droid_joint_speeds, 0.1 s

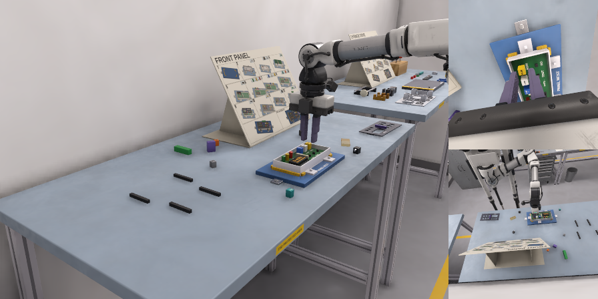R joints -102 109 96 111 74 78 -95, 559 337 65, 0 0 -100, -100 2 0, 20. Torso joints 610. Base. Camera 96 1350 416, 57 -75 -34, -80 -60 0

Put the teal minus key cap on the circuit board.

[-0.26, -0.03, -0.04, -0.08, 0.00, 0.07, 0.55, 0.68, 0.000, 0.000, 0.000, 0.00]
